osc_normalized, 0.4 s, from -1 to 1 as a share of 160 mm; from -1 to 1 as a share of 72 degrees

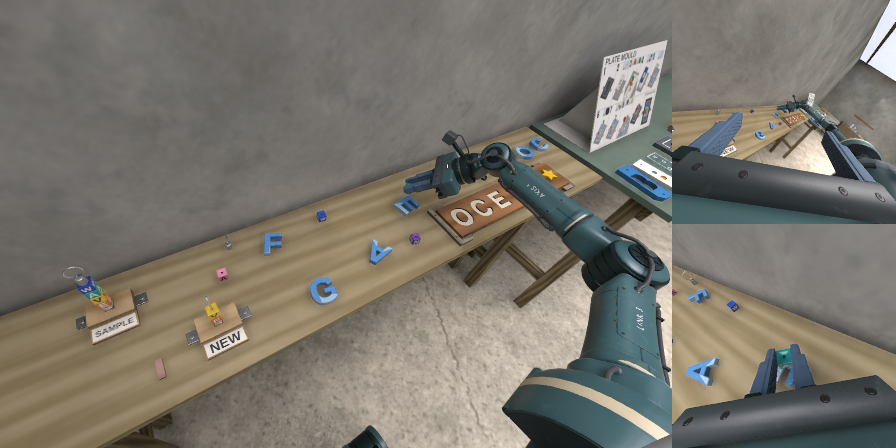R 541 -525 81, 63 42 -65, 56 -83 1, 19. L 352 203 339, 37 -93 -7, -85 -37 38, 110. Base. Camera 218 28 632, 46 -44 -77, -61 -79 9

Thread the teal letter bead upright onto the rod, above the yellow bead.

[-0.011, 0.605, 0.118, 0.002, -0.002, 0.126, 0.81, 0.000, 0.000, 0.000, 0.000, 0.000, 0.000, -1.00, 0.000, 0.000, 0.000]
